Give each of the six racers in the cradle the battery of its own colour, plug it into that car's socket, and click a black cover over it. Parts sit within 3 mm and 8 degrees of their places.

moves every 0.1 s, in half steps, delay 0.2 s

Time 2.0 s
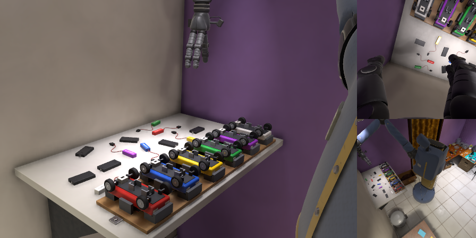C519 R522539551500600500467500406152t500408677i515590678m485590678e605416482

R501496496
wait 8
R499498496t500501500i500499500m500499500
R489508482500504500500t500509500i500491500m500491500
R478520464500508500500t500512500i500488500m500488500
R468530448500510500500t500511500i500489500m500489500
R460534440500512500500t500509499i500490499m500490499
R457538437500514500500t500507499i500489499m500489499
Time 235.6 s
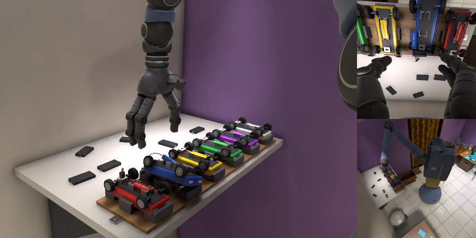C519 R489575443500600500439500421116t500428677i515566678m485567678e578423446

Rt500508500i500488500m500488500
Rt500509500i500488499m500488500
Rt500509500i500488493m500488495
Rt500509500i500488488m500488489
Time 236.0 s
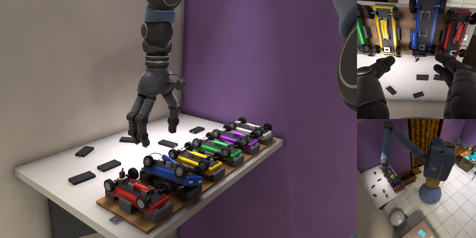C519 R489575443500600500439500421093t500437677i515552678m485553678e578423446

Rt500509500i500487484m500487483
Rt500509498i500489488m500489486
Rt500512491i500490493m500490492
Rt500512487i500491498m500490498
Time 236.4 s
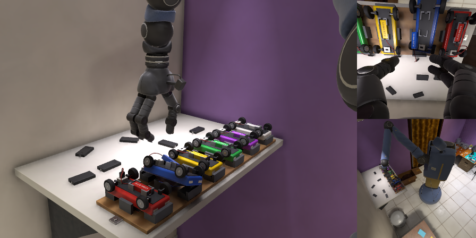C519 R489575443500600500439500421062t500449676i515533662m485534663e578423446

Rt500512484i500488499m500488499
Rt500511489i500495500m500489500
Rt500509495i500495500m500495500
Rt500507499i500496500m500497500
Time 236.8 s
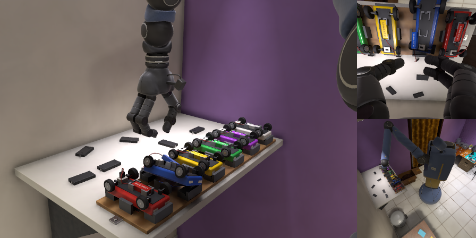C519 R489575443500600500439500421035t500465660i515522660m485522660e578423446

Rt500506500
Rt500505500
Rt500507500i500499500m500499500
hold
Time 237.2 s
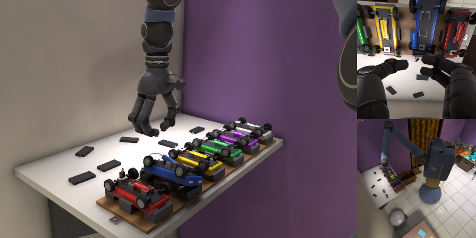C519 R489575443500600500439500421024t500472659i515519660m485519660e578423446

Rt500505500
Rt500501499i500499500m500498500
Rt500502500i500500501m500499500
Rt500501499i500499499
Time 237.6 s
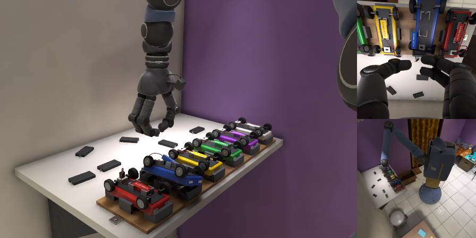C519 R489575443500600500439500421017t500479658i515518660m485518660e578423446

Rt500501500i500501500m500501500
hold
Ri500501500
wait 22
R505500497498500501500
R509502497493498502500
R511502497491498503500
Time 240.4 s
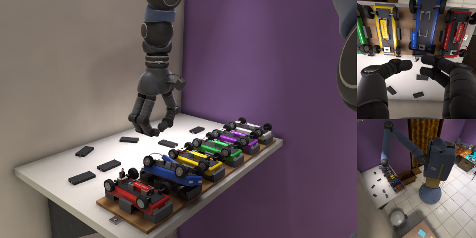C519 R489576443499600499439498421017t500480658i515519660m485519660e579423446

R511502497491498503500
R509504497493498504500
R509504497493498504500
R509502497491498503500
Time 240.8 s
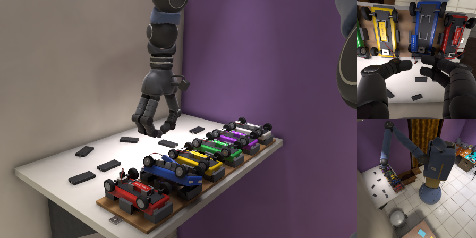C519 R491577442497600492440492420017t500480658i515519660m485519660e584425448

R511502497491496501500
R511504497491496501500
R511504497493498504500
R509502497493498504500
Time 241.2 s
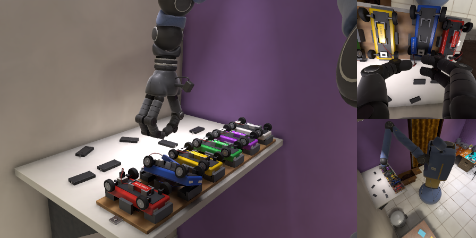C519 R493578442495599485443486419017t500480658i515519660m485519660e587427449

R511502497491498503500
R511504499491498503500
R511504499493498504500
R511504497493498504500
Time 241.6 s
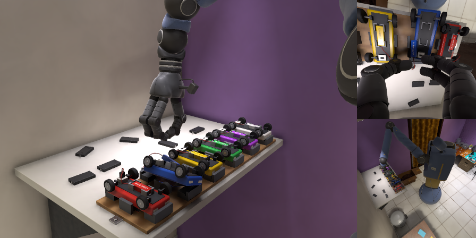C519 R495579442493598479444479420017t500480658i515519660m485519660e592430450

R511502497493498504500
R511502497491498503500
R509502497491496501500
R509504497493498502500
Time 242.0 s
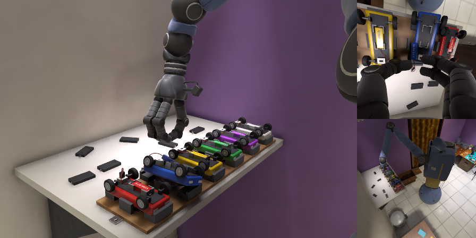C519 R497581441491596473446472420017t500480658i515519660m485519660e595432451

R509504497493498504500
R511504497493498504500
R511504497493498504500
R511504497491498503500
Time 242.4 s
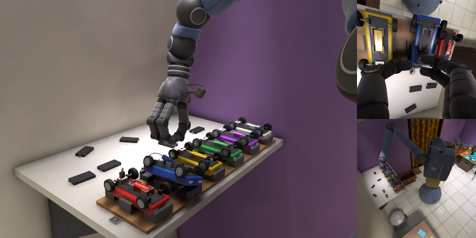C519 R498582441490594468448467421017t500480658i515519660m485519660e598434452

R511502497491498503500
R511504499493498504500
R509504497493496504500
R509504497493496504500
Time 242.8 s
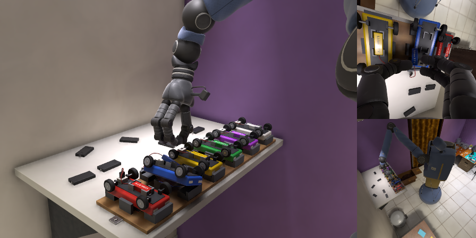C519 R500584440487591461451460423017t500480658i515519660m485519660e601436452

R509504497493498504500
R511504497491498503500
R509502497493498504500
R505500497
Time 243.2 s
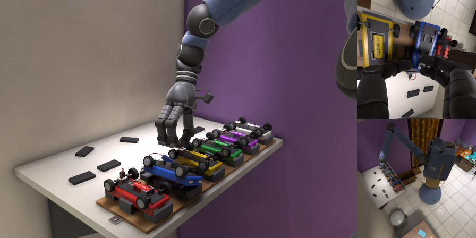C519 R502585440486589456453455424017t500480658i515519660m485519660e603438453

hold
R502498499500500500500
hold
R501498498t500498500i500502500m500502500
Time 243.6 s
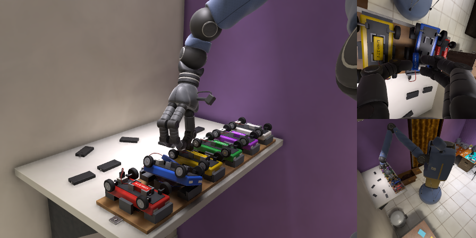C519 R503585440485588454454453425017t500480658i515519660m485519660e604438453

R499502496502502501500
R499506491506502500500
R499508489508502500500
R499508491508502500500
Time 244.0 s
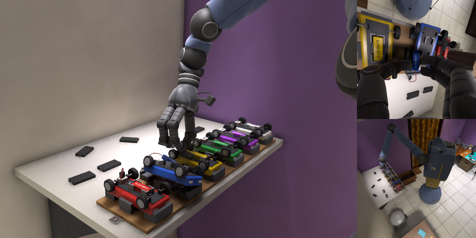C519 R502586439485589456454454424020t500478659i515520660m485520660e603439454

R499508491506502502500
R499508491506502502500
hold
hold
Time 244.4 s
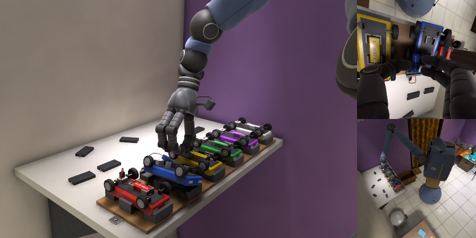C519 R502589438484591461453458423020t500478659i515521660m485521660e603439454

hold
R501500496
R502504494
R500508494
R500508494
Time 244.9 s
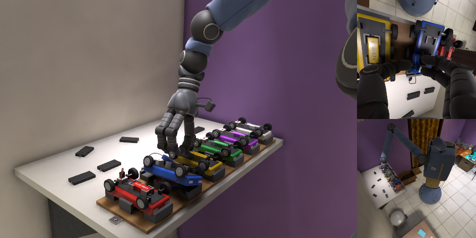C519 R502589437484591461453458422020t500478659i515521660m485521660e603439454

R500508494
R500506494
R500504494
R499502496
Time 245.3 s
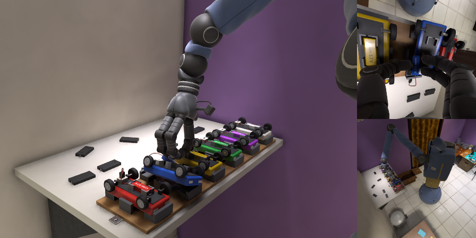C519 R501592437484591461453458422020t500478659i515521660m485521660e602441455

R499502496
R501500498
hold
hold
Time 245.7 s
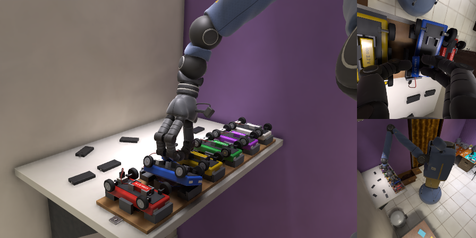C519 R501593436484591461453458422020t500478659i515521660m485521660e602441456

hold
Rt500506500i500495500m500495500
hold
Rm500495500
Rt500504500i500495500m500495500
Rt500498500i500495500m500499500
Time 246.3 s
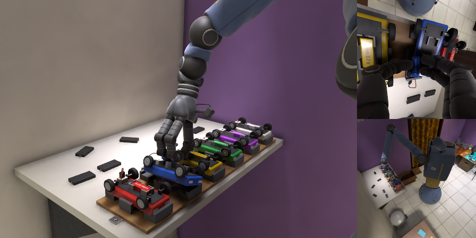C519 R501593436484591461453458422011t500483659i515516660m485516660e602441456

Ri500495500
Ri500495500m500500499
Ri500495500
Rt500501500i500501500m500499500
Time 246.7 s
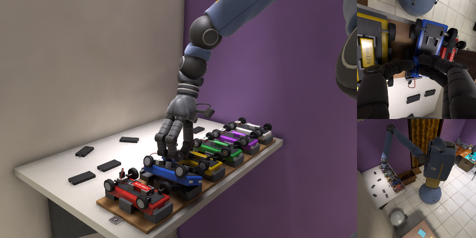C519 R501593436483591461453458422010t500481659i515512660m485516660e602441456

Rt500503499i500500499m500498499
Rt500504498i500500499m500497499
hold
Rm500496499
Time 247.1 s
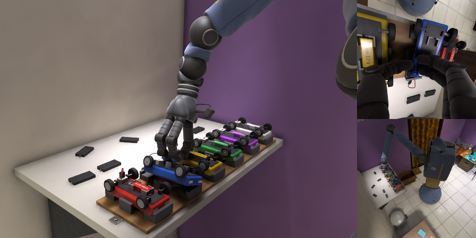C519 R501593436484591461453458422007t500483658i515510659m485516660e602441456

Rt500502500i500499500
Rt500502500
Ri500499500
Rt500502500i500499500
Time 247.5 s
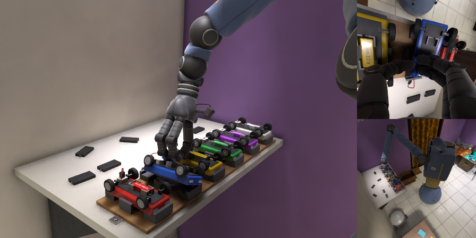C519 R501593436483591461453458422004t500485657i515509659m485514660e602441456

Rm500497499
Ri500499500
Ri500499500
hold
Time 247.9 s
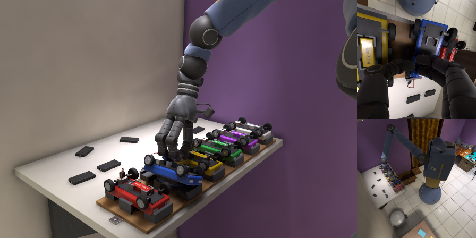C519 R501592436483591461453458422002t500486657i515508659m485514660e602441456

Rt500501500i500499500m500497499
hold
Ri500499500
Rm500497499
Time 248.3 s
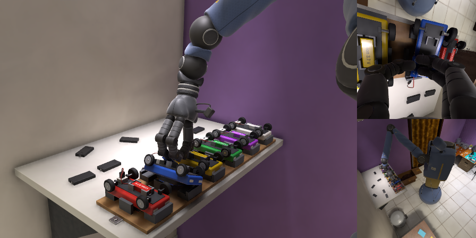C519 R501592436483591461453458422001t500487657i515507659m485513660e602441456

hold
hold
Ri500501500m500498499
Rt500496501i500507501m500503500
Rt500491502i500513501m500508500
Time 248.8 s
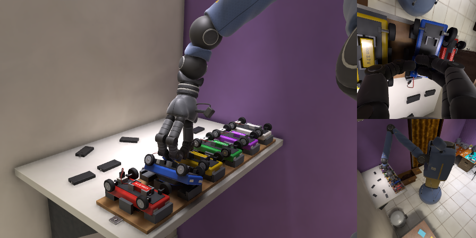C519 R501592436483591461453458422000t500487657i515506659m485513660e602441456

Rt500490502i500514501m500509500
Rt500491501m500508500
Rt500496500m500504500
hold
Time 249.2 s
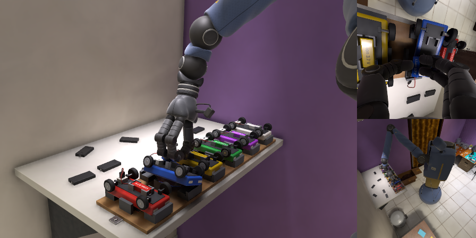C519 R501593436484591461453458422020t500478658i515520660m485521660e602441456

hold
hold
hold
hold
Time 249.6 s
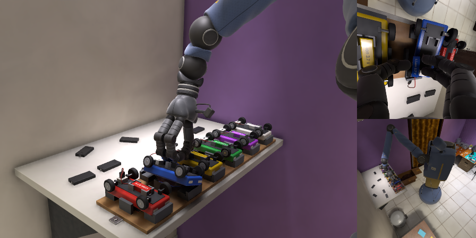C519 R501593436484591461453458422023t500476658i515522660m485522660e602441456

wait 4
R499498498496500499500
R499500498494500500500
R498500499494500500500
R498500499494502500500
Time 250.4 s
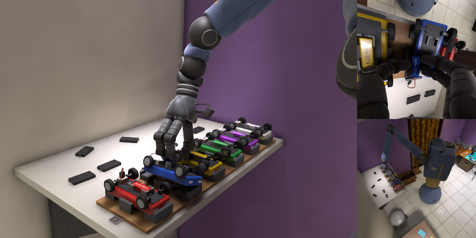C519 R501593436484590459453456424023t500476658i515522660m485522660e601442456

R498500499494502500500
R501498498496500501500
R501498498
hold
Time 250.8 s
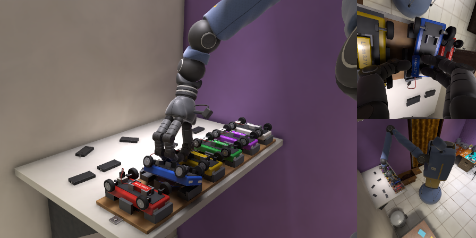C519 R500593436483588455452453426023t500476658i515522660m485522660e601444457

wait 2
Rt500506500i500495500m500495500
hold
Ri500495500m500495500
Rt500503500i500495500m500495500
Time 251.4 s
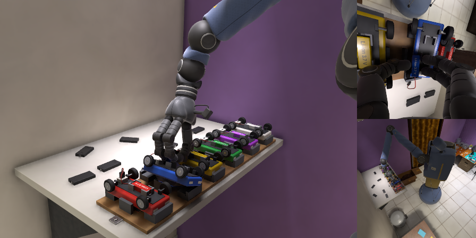C519 R500593436483588455452453426016t500480658i515519660m485519660e601444457

Rt500502500i500495500m500495500
Rt500498500i500495500m500500501
Rt500500499i500499500m500500499
Rt500502498i500499499m500499499
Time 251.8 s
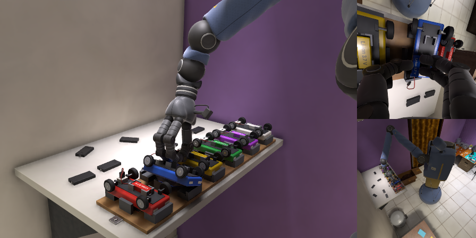C519 R500593436483588455452453426011t500481659i515514660m485516660e601444457

Rt500505497i500499498m500497498
hold
Rt500505498i500497499m500496499
hold
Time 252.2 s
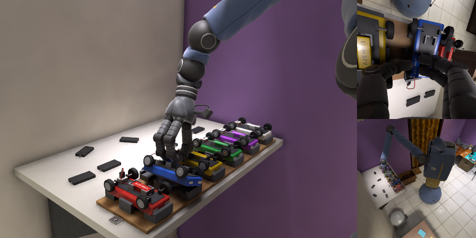C519 R500593436483588455452453426011t500481658i515513659m485516660e601444457

hold
Rt500505498i500498499m500495498
hold
Rm500494498
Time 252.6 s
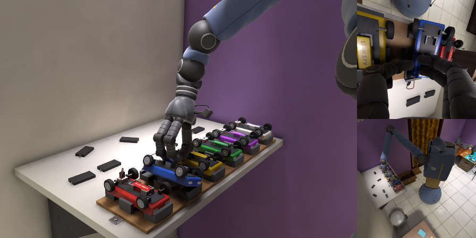C519 R500593436483588455452453426008t500482658i515511659m485516660e601444457

Ri500499500
hold
hold
hold
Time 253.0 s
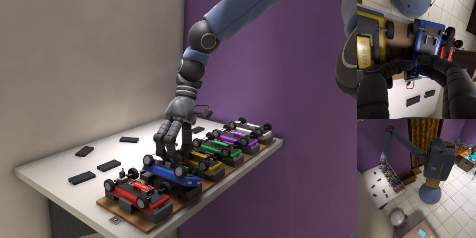C519 R500593436483588455452453426007t500483659i515509658m485516660e601444457

R502492501
R503486503
R503480505
R503478503
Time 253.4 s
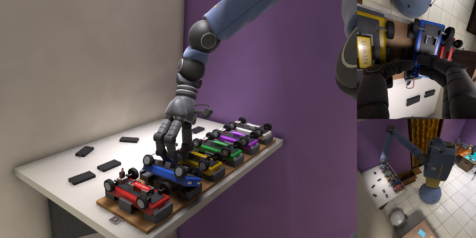C519 R500592437483588455452453426007t500483659i515509658m485516660e602443457

R504476501
R502474501
R501472498
R501474498
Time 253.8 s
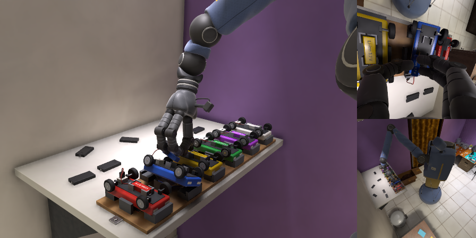C519 R501587438483588455452453426007t500483659i515509658m485516660e604441455

R501484498
hold
R501498498498500499500
hold
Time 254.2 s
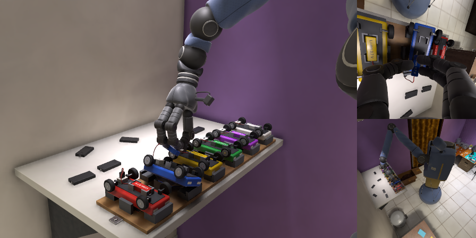C519 R501585437483588455452453426007t500483659i515509658m485516660e605439454

hold
hold
R501486498506500495500
R496478499511500493500
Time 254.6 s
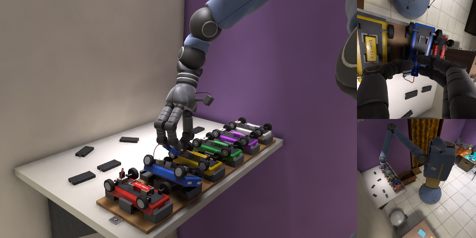C519 R501585437484587454452453426007t500483659i515509658m485516660e605440454

R494474498512498489500
R494474498512498489500
R494474500512498489500
R493474504512498489500
